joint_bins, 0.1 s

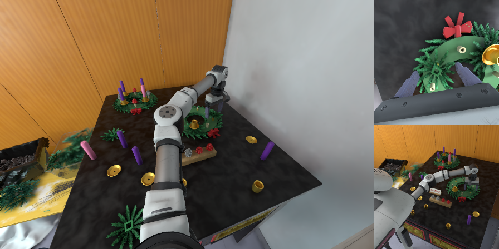R joints 7 102 86 52 83 100 102, 794 -364 67, 0 0 -100, -31 95 0, 90. Torso joints 668. Base. Head -18 38. Camera 252 -27 472, 75 -25 -62, -31 -95 0

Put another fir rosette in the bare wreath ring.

128 127 129 129 128 127 128 206 128 128 128 128 128 128
